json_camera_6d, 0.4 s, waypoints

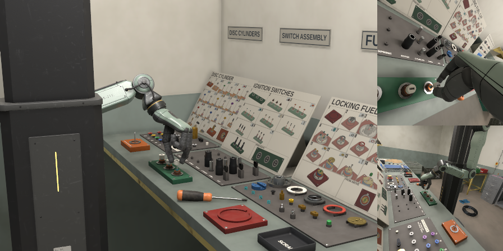R -37 107 1602, -4 100 1, 97 5 -23, 6, tips 19 38 149, 21 73 151, 8 53 80, -13 50 71. Base. Camera 1347, -1 -98 -22
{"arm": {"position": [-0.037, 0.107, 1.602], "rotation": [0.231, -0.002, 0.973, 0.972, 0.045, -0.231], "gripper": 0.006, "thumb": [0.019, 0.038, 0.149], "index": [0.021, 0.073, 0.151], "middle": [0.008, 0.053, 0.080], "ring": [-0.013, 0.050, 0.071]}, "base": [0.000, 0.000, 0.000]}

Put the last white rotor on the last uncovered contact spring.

{"arm": {"position": [-0.037, 0.118, 1.604], "rotation": [0.203, -0.004, 0.979, 0.979, 0.039, -0.202], "gripper": 0.000, "thumb": [0.020, 0.044, 0.147], "index": [0.022, 0.067, 0.149], "middle": [0.008, 0.053, 0.082], "ring": [-0.013, 0.049, 0.072]}, "base": [0.000, 0.000, -0.001]}
